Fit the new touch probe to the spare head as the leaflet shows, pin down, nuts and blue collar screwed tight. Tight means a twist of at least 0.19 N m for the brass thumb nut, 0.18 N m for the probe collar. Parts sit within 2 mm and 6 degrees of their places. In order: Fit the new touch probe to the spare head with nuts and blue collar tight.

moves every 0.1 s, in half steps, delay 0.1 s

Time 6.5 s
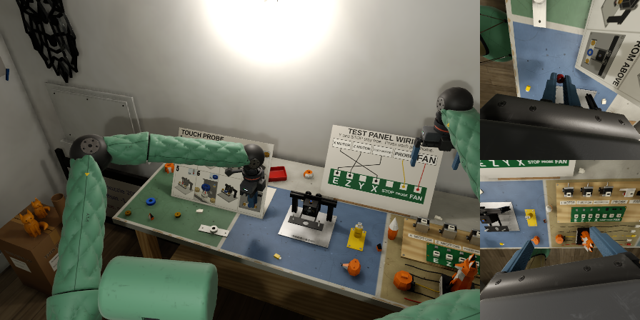C536 R640681478499600500598500481110e639681364 L506737502500600500544500590014e388652472

L602492479e612516503
L600494479502498498500e607520500
L592496482502498498500e601522497
L569508486500496498500
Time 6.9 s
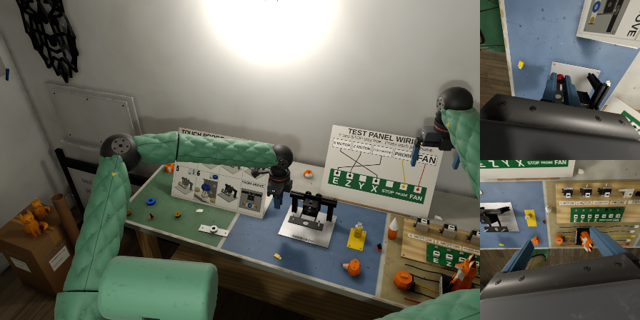C536 R640682478500600500598500480110e639681364 L528737498500600500543500590014e409653471

L543522489
L519526495
L504520497502500500500
hold
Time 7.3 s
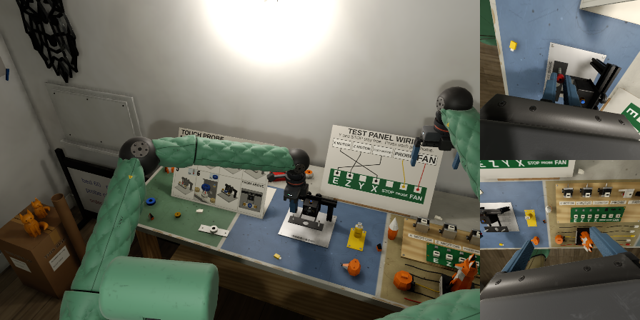C536 R640681478500600500598500481110e639681364 L537741496500600500541500591014e415657472

L497500496
hold
hold
hold
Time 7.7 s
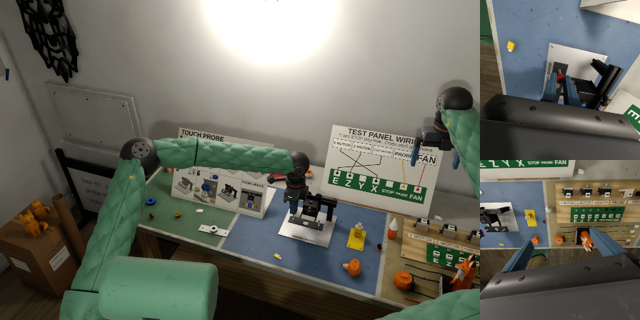C536 R640681477500600500598500480110e639681364 L537742496500600500541500591014e415657472

hold
R495494497
R493492497 L495494497
hold
R495494497
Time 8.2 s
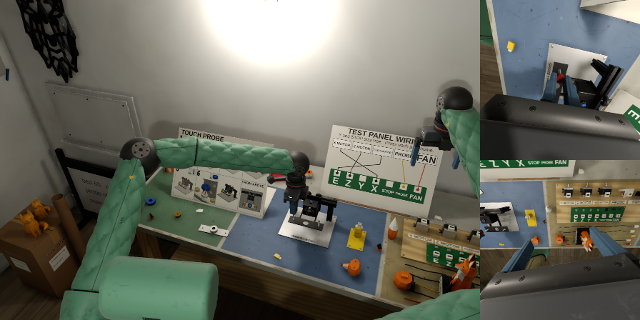C536 R639681478500600500598500481110e639681364 L536742496500600500541500591014e414656472

hold
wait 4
L498498498
L498502498
L500508498
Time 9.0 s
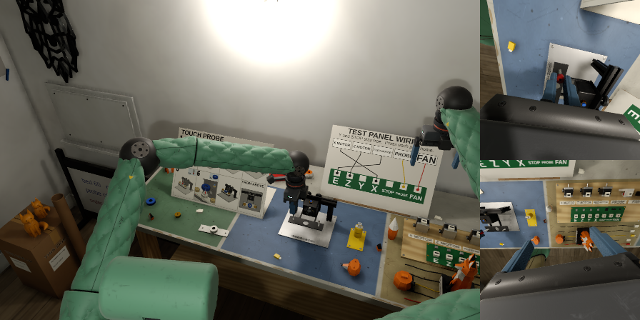C536 R639681477500600500598500480110e639681364 L536742496500600500541500591014e415657472

L499508496
L499508496
L498508498
L498508498
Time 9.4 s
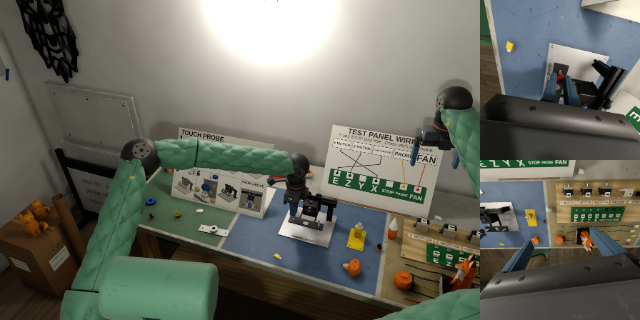C536 R639681477500600500598500480110e639681364 L537745496500600500541500591014e415658472

L498506498
L498508498
L498508498
L498508498e519514503
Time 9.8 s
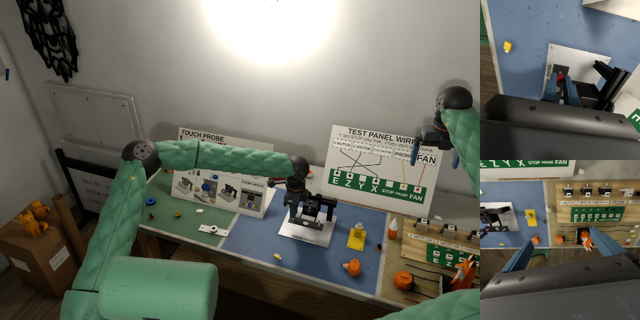C536 R639681477500600500598500481110e639681364 L537747496500600500541500591014e415659473

L498508498
L498508498
L498508498
L498508498
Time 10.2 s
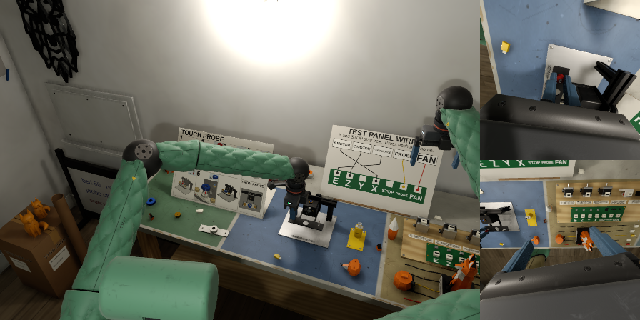C536 R639681477500600500598500480110e639681364 L537749496500600500541500591014e416660473

L498508498
L498508498500500500513
hold
L498500498
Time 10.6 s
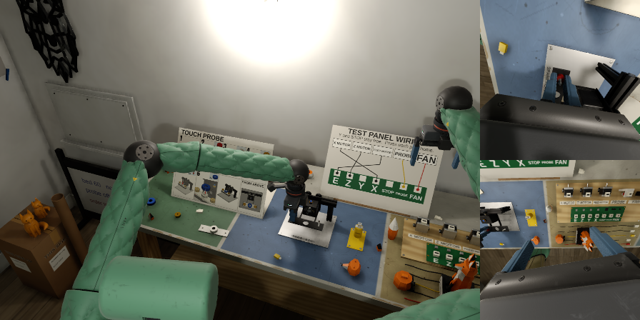C536 R639681478500600500598500480110e639681364 L537752496500600500541500591014e416661474

hold
hold
hold
L497466496
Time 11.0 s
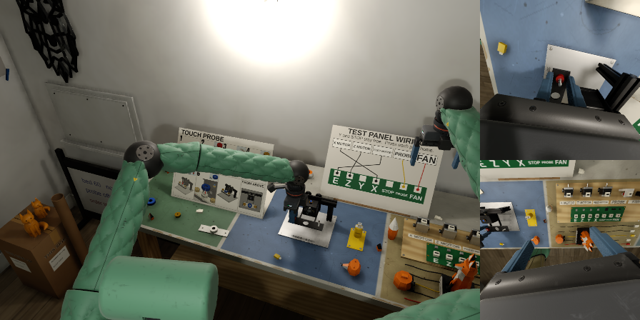C536 R639681477500600500598500480110e639681364 L537752496500600500541500591027e416661474

L497436496500502500500e507486491
L496418486500512500500e504480489
L496414474500524500500e500482490
L497412466500532498500e499482490
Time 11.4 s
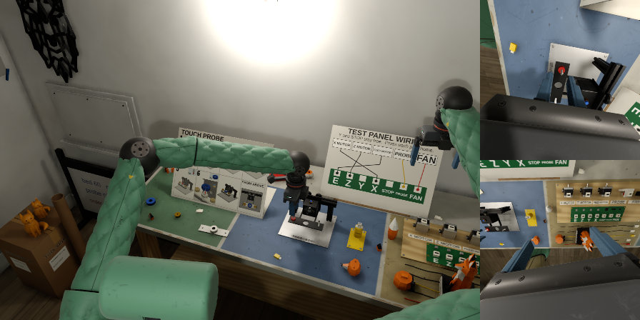C536 R639681477500600500598500480110e639681364 L536737493500600500550500587027e414654471

L495414464500532500500
L494412462500532500500
L496416460500532500500
L495432466498526500500e509490493
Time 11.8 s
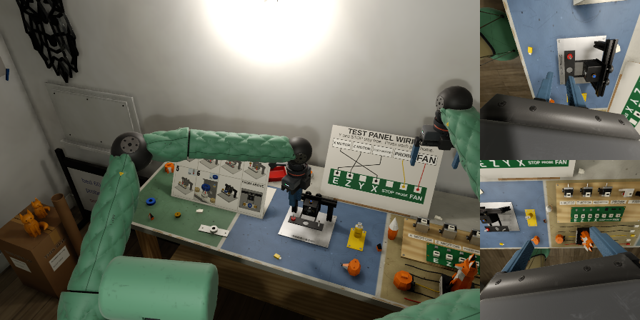C536 R639681477500600500598500480110e639681364 L536719486500600500569499573027e410649468

L496448474498522500500
L498472486500512500500
hold
hold
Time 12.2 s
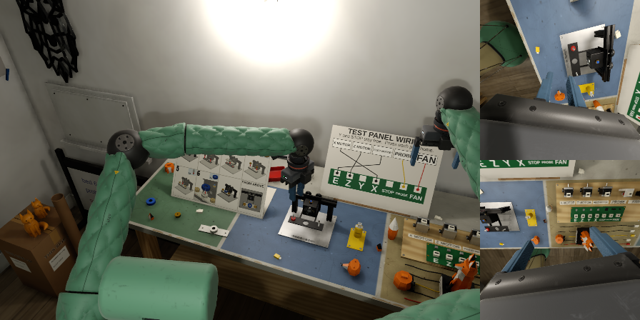C536 R639681477500600500598500480110e639681364 L536712483500600500576500565027e410646467

hold
hold
B503502498
B508506494
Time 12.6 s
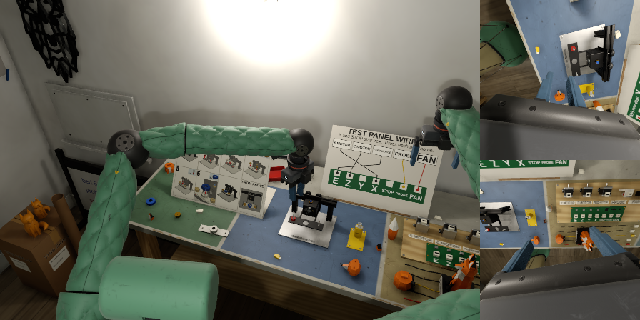C536 R639681477500600500598500480110e639681364 L536712483500600500576500565027e410646467

B515510490
B520514486
B525518482
B530521479
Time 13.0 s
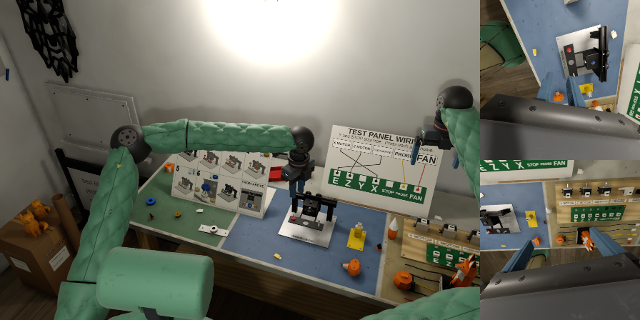C536 R640681479500600500597500476110e635680365 L537712488500600500578500562027e410646478

B533523478
B535525476
B536525475
B537525475
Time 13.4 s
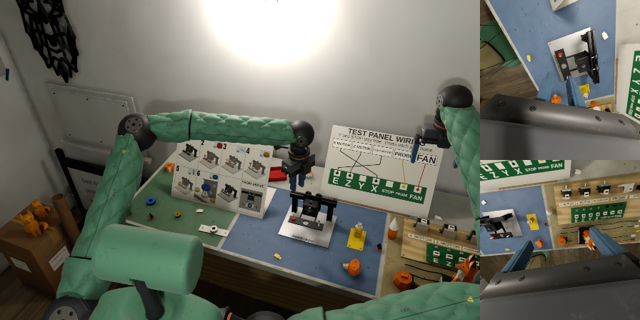C536 R641681480500600500595500470110e628681367 L539712497500600500583500556027e412646495

B535524476
B532522478
B530521479
B525518482
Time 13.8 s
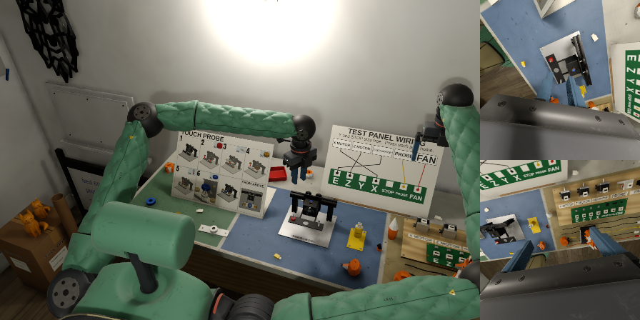C536 R642681481500600500593500463110e621681369 L542712505500600500586500551027e414646512

B519514487
B515510490
B508506494
hold
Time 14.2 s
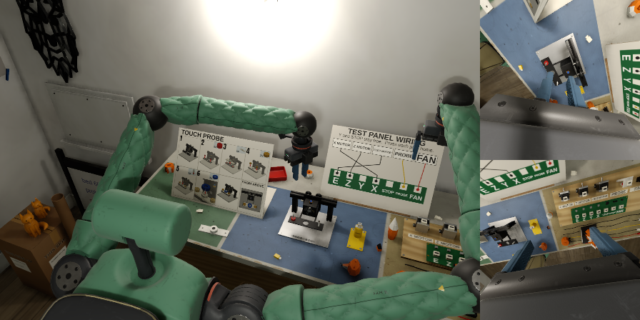C536 R643681482500600500592500460110e618681371 L543712509500600500588500548027e416646520

hold
hold
hold
hold
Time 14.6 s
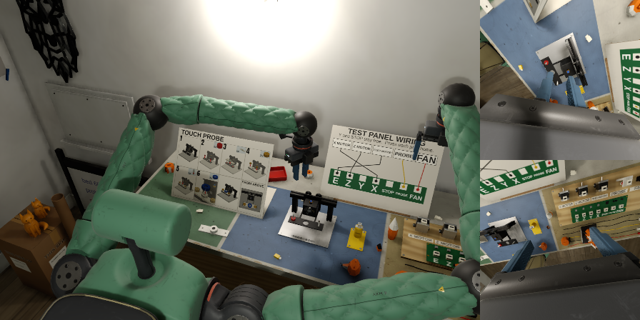C536 R643681482500600500592500460110e618681371 L543712509500600500588500548027e416646520

L482484520500510500507
R497496497 L465468539500522500500
L449454558500526500500
L440448568500526500500e459510522
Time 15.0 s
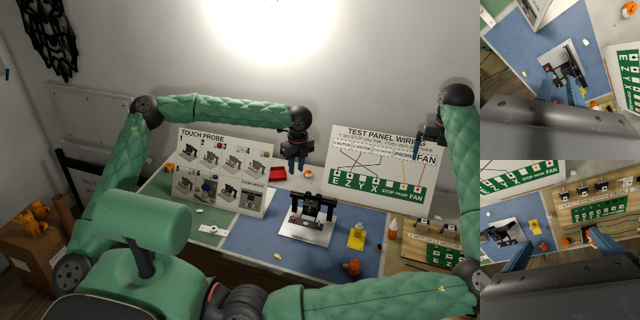C536 R643681482500600500592500460110e618681371 L537707517500600500593500536027e409647523

L436446573500524500500e456508519
L437450575500524500500e458514520
L436458580500524500500e459520522
L434466581500526500500e461520521
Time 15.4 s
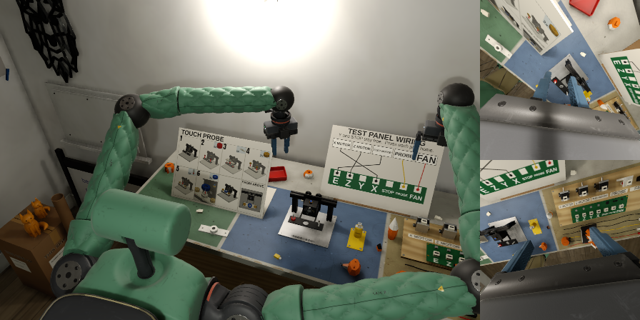C536 R643681482500600500592500460110e618681371 L524697533500600500598500519034e396648527

L429474585500526500500e459524522
L429482585501524502500e462528523
L429494584501524502500e464534524
L429504585502526499500e462534523
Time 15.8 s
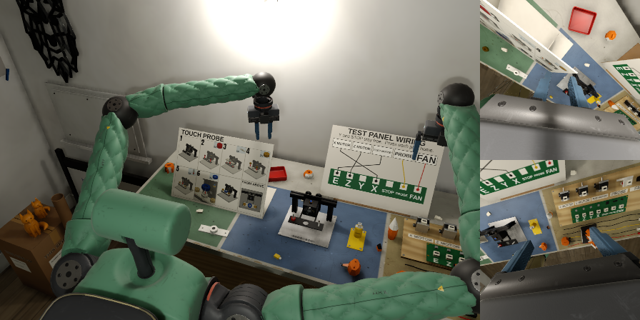C536 R643681482500600500592500460110e618681371 L509694552500600500600500500034e384652532

L429512584500526500500e464538522
L429516584500526500500e468540523
L432526581500524500500e472542521
L434530579503524501500e474542521
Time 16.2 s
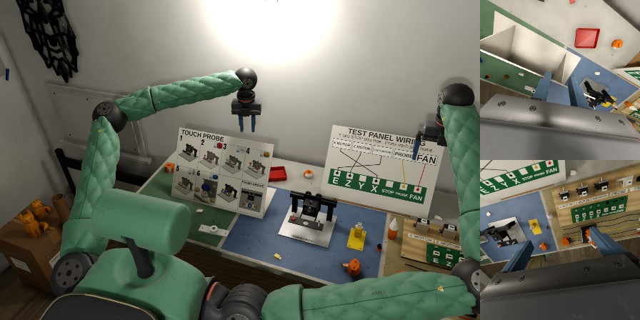C536 R643681482500600500592500460110e618681371 L494698570500600499598499480034e372659536

L435534576503524501500e475544520
L435540578500524500500e477546519
L435544576500526500500e479546519
L437546575500526500500e483544517
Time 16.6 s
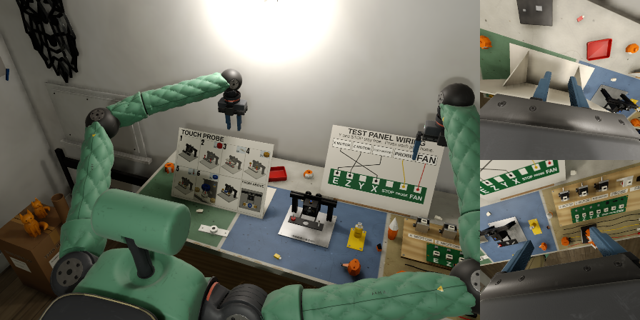C536 R643681482500600500592500460110e618681371 L481707587500600499593500462034e363668539

L438548575500524500500
L440550572502524499500
L438548573502524499500
L438548573500524500500e494542513
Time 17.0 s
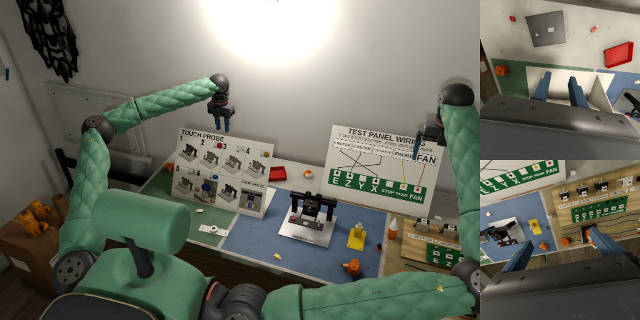C536 R643681482500600500592500460110e618681370 L468718604500600499584499446034e356677542

L438550575501526502500e500538511
L437550575503526501500e501542513
L438550573502524499500e506544515
L437552575500524500500e506546511
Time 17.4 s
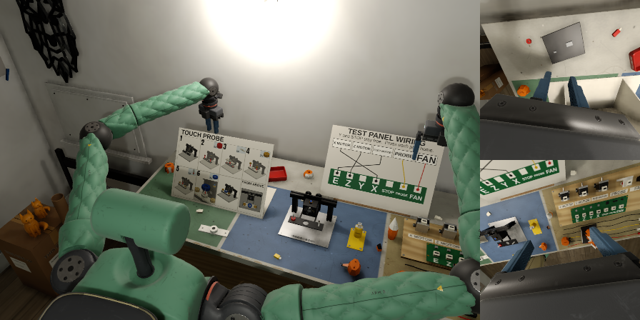C536 R643681482500600500592500460110e618681370 L456728618500600500574500432034e354682543

L441554571500524500500e512544510
L443564569502526499500
L451574557502526499500
L459584545502524499500
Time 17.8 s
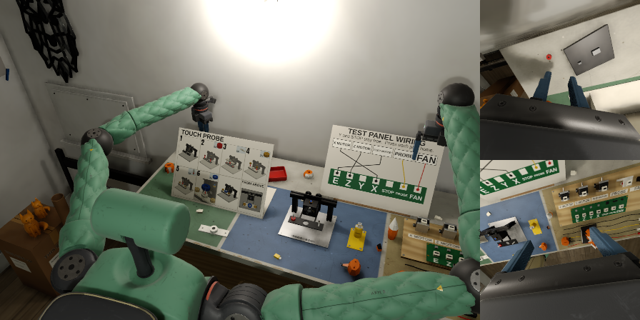C536 R643681482500600500592500460110e618681370 L443744635500600499558499418034e351693546

L475576529502520499500e522546513
L486564514501514502500e522536507
L494544502503508501500e520528507
L497528499
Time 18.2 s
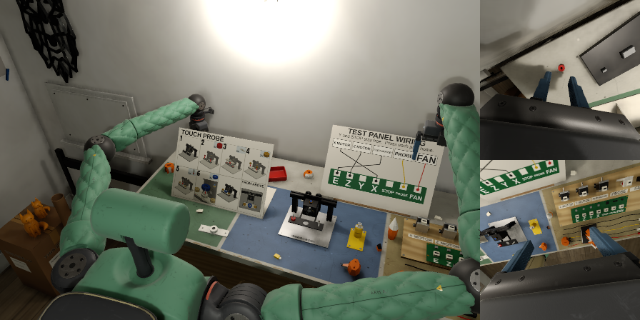C536 R643681482500600500592500460110e618682370 L440758639500600500548500413034e351699547

L497512499
hold
hold
hold
L502518499
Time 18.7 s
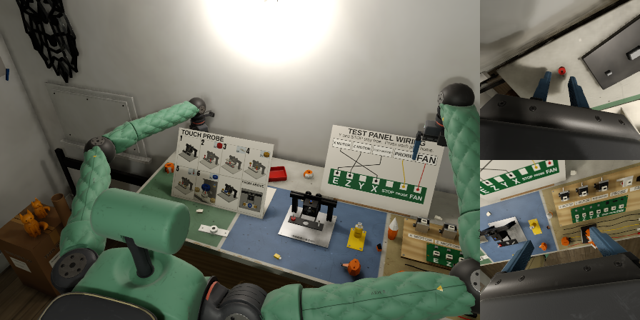C536 R643681482500600500592500460110e618681370 L439761639500600500548501412034e351701547

L506536498
L504536499497500499500
L502524499
L499512498
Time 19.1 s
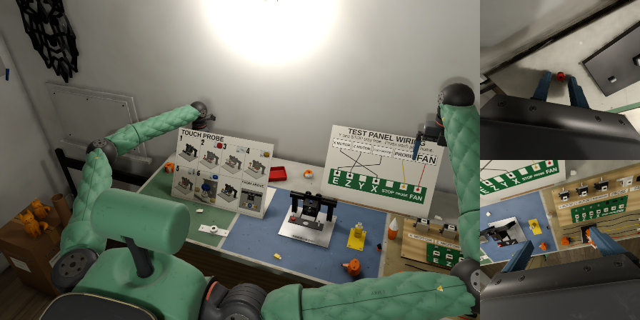C536 R643681482500600500592500460110e618681370 L441767639500600500548500412034e352704547

hold
hold
L497496499502500499476
L497498499
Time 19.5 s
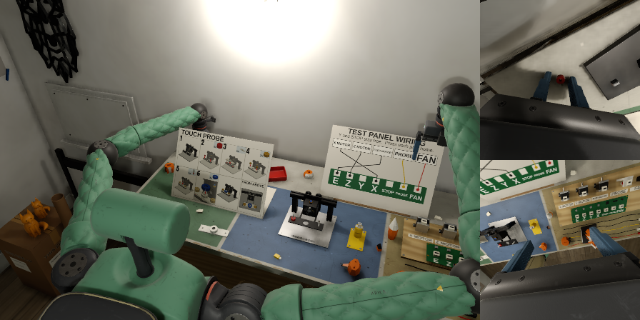C536 R643681482500600500592500460110e618681370 L441769639500600499548499412034e352706548

L497498499500500500500
hold
L499498498500500500495
hold
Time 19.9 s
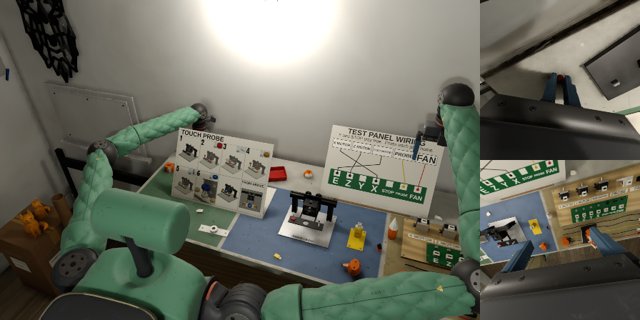C536 R643681482500600500592500460110e618681370 L441769639500600500548500412014e352706548

L497496497500500500495
hold
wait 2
L497474499
L499446498e523480500
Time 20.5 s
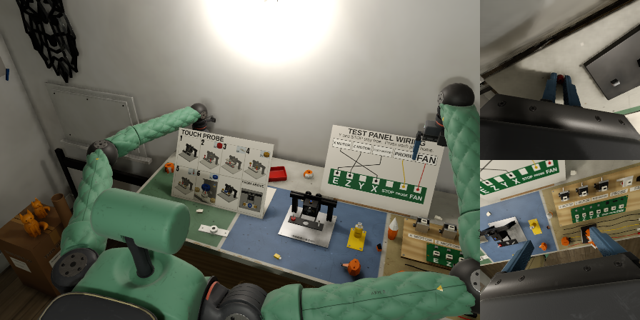C536 R643681482500600500592500460110e618681370 L441767639500600500548500412014e352705547

L505414490e525462499
L511398479e525462499
L521392466e525460497
L530402454e524460495
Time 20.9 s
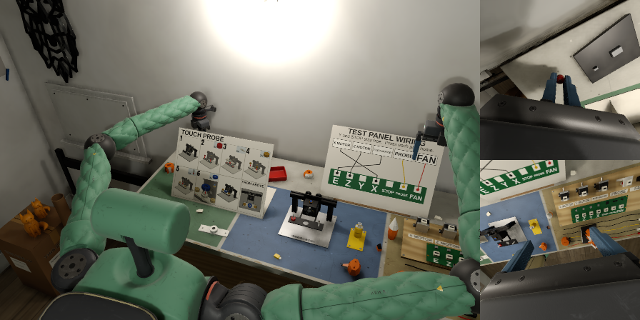C536 R643681482500600500592500460110e618682370 L444747635500600500548500412014e352695546

L541410444e526462496
L545418438e526468496
L549424432e528468496
L550430428e531472497
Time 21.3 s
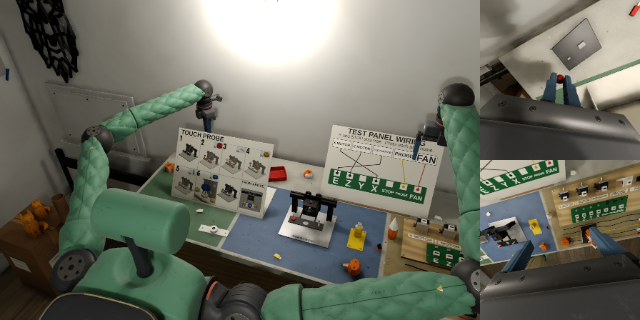C536 R643681482500600500592500460110e618681370 L454730623500600500548500412014e353685544

L553430424e533472496
L553436424e537472497
L556434423e541468495
L555436424e543470494
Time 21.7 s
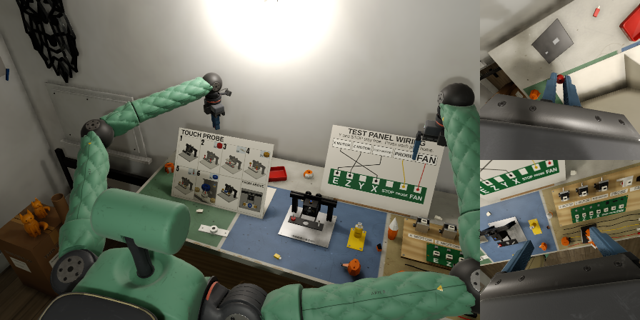C536 R643681482500600500592500460110e618681370 L466716607500600500548500412014e357677542

L556432423e547470493
L555436424e549472494
L555436424e550470492
L556438421e552470491
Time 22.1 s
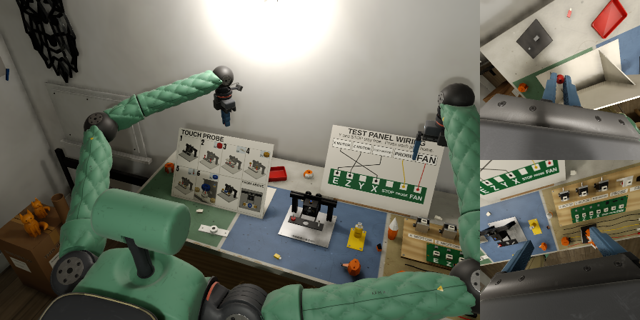C536 R643681482500600500592500460110e618681370 L478702591500600500548500412014e363669540

L559442418e558472491
L560450415e558474491
L563460412e560478490
L563472412e563484491
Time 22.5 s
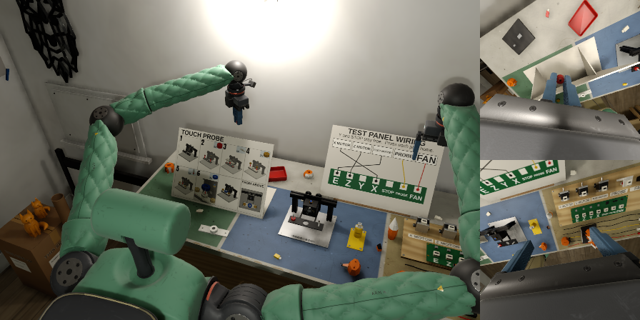C536 R643681482500600500592500460110e618681370 L492692573500600500548500412014e372661537

L565484411e563488491
L566494409e566492492
L564506409e564498493
L563518412e566504494
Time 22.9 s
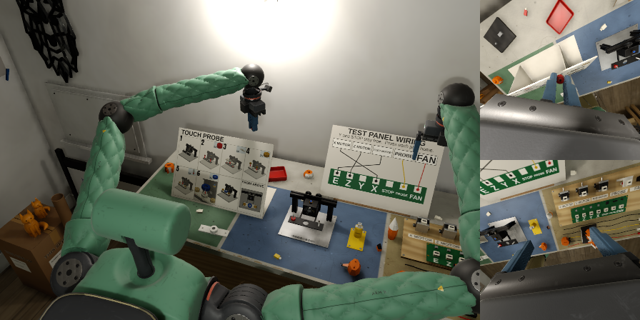C536 R643681482500600500592500460110e618681371 L507691554500600500548500412014e383658535

L562530415e567508496
L560538415e567512496
L559546418e567518496
L557552419e570522497
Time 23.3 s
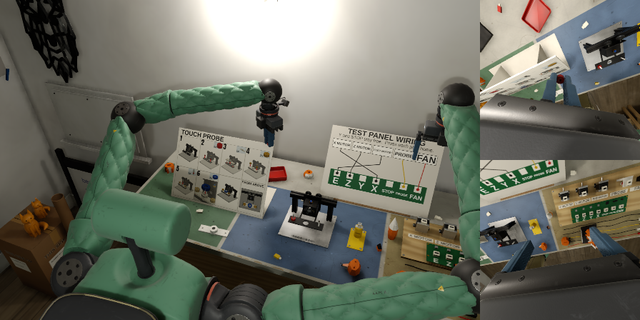C536 R643681482500600500592500460110e618681371 L521700536500600500548500412014e394658533

L558554420e571522495
L558554420e574524493
L556554421e576524491
L556554421e577524488
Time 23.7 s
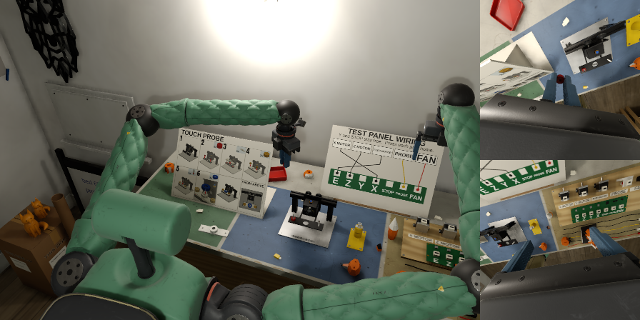C536 R643681482500600500592500460110e618681371 L532711521500600500548500412014e404660532

L556554421e580526485
L554552422e581528482
L555554419e584530479
L556554421e583528475
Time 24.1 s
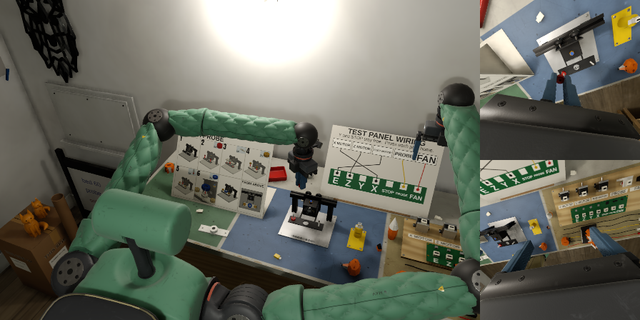C536 R643681482500600500592500460110e618681371 L546724503499600500548500412014e422664528

L556554423
L550552430
L534548449
L518544470
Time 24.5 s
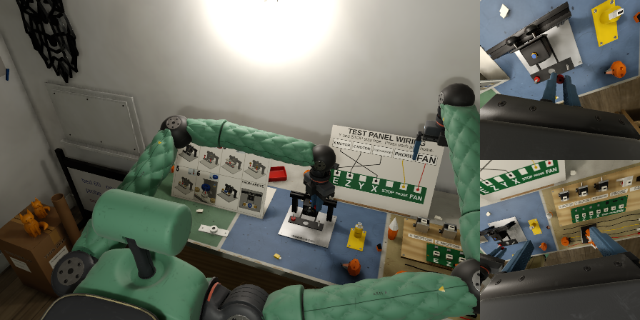C536 R643681482500600500592500460110e618681371 L558736488499600500548500412014e436669523

L506534487
L500522494e520520497
L499510498
hold
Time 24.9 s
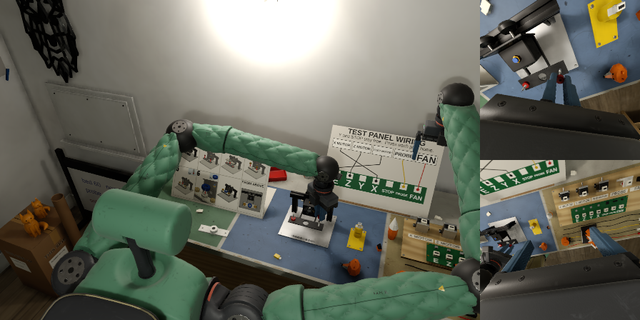C536 R643681482500600500592500460110e618681371 L559742487500600500548500412014e438672523

hold
hold
L496496500
hold
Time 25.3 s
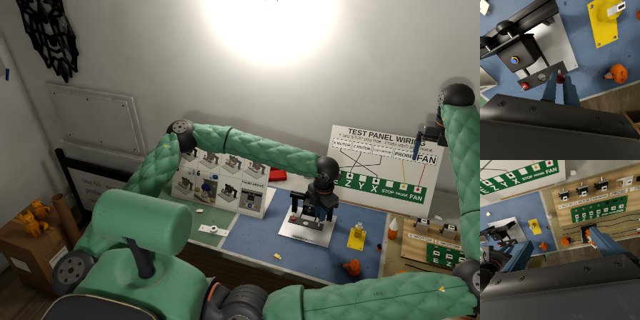C536 R643681482500600500592500460110e618681371 L559743487500600500548500412014e438672523

hold
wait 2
L497502499
L495506498
L495508498
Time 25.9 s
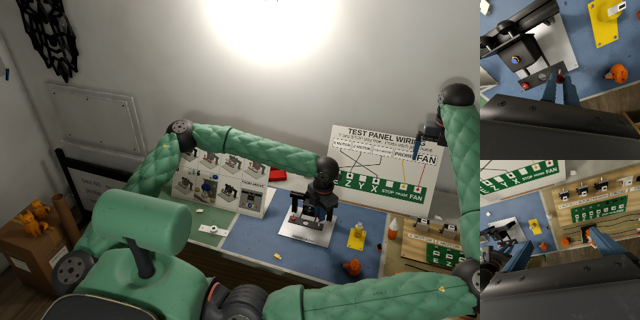C536 R643681482500600500592500460110e618681371 L559743487500600500548500412014e438672523

L496508500
L497508499
L497508499
L497508497
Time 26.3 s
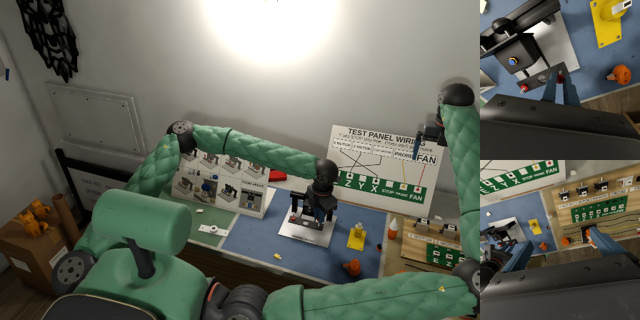C536 R643681482500600500592500460110e618681371 L558745487500600500548500412014e438674524

L497508497
L497510499
L497508499
L497506499
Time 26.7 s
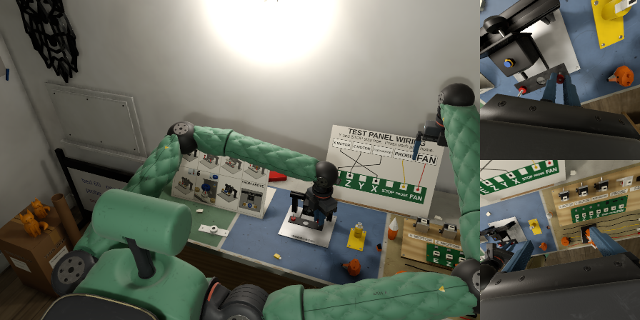C536 R643681482500600500592500460110e618681371 L558748487500600500548500412014e438675524

L497506499
L497508499
L497508499
L497508499e513510495
